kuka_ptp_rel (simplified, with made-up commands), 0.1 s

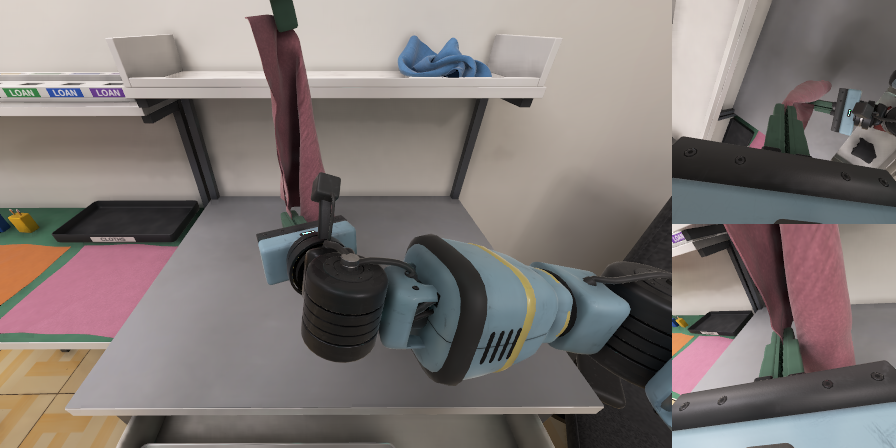R joints 114 15 -82 115 6 -78 78, 588 69 296, 91 36 -21, 37 -93 0, 2. L joints 153 8 -58 62 78 -112 -24, 586 51 547, 45 -12 -89, -88 -23 -42, 2. Torso joints 262. Base. Head 0 36. Camera 244 0 537, 81 0 -59, 0 -100 0

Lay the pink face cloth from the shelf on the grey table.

R: PTP_REL {A1 0.08, A2 0.37, A3 0.01, A4 0.26, A5 0.31, A6 0.51, A7 -0.34}
R: GRIP(0.0)
L: PTP_REL {A1 -0.05, A2 0.02, A3 0.13, A4 -0.09, A5 0.04, A6 -0.07, A7 0.80}
L: GRIP(1.1)
